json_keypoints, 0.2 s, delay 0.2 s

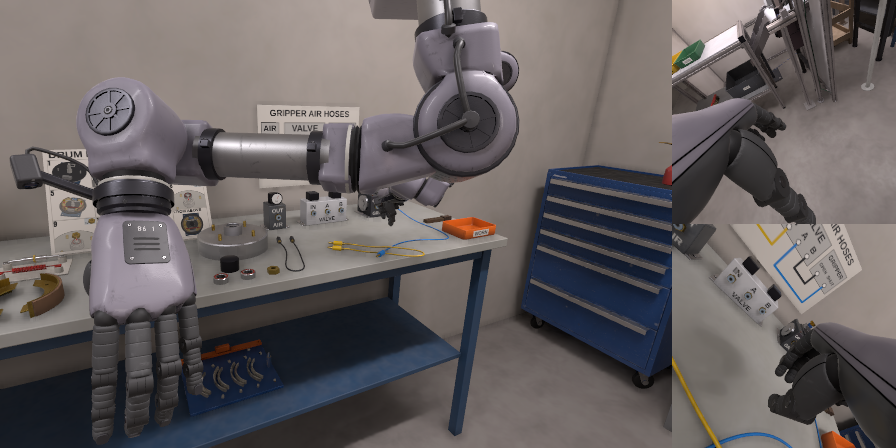R -20 -428 942, -12 -38 -92, 36 -88 32, 23, tips 15 28 124, 22 66 125, 5 66 125, -11 40 66, -27 38 59. L 285 451 1049, 21 0 -98, 58 -80 13, 96, tips 15 12 123, 26 -105 124, 5 -106 125, -16 -106 122, -40 -102 103. Base. Camera 79 724 1281, 5 -95 -30, -100 -6 3
{"right": {"points": [-5.4, -383.0, 1051.8, -27.2, -409.4, 934.8, -11.8, -447.5, 948.5], "thumb": [15.1, 27.7, 124.2], "index": [22.2, 65.9, 125.2], "middle": [5.0, 66.1, 125.4], "ring": [-11.3, 40.1, 66.1], "little": [-27.1, 37.7, 59.2]}, "left": {"points": [259.7, 451.5, 1166.5, 318.9, 404.6, 1056.6, 251.3, 497.7, 1041.7], "thumb": [15.0, 12.0, 123.1], "index": [25.9, -105.4, 124.4], "middle": [5.0, -106.2, 125.3], "ring": [-16.1, -106.4, 121.7], "little": [-39.7, -102.0, 103.2]}, "base": [0.0, 0.0, 0.000]}

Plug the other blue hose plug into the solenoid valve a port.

{"right": {"points": [-1.9, -344.2, 1043.4, -24.4, -349.5, 923.6, 7.0, -379.1, 926.9], "thumb": [15.1, 27.8, 124.2], "index": [22.2, 65.8, 125.2], "ring": [-11.4, 39.9, 66.0], "little": [-27.4, 38.0, 58.6]}, "left": {"points": [259.7, 451.2, 1166.4, 318.9, 404.2, 1056.6, 251.3, 497.3, 1041.6]}, "base": [0.1, -0.1, 0.001]}
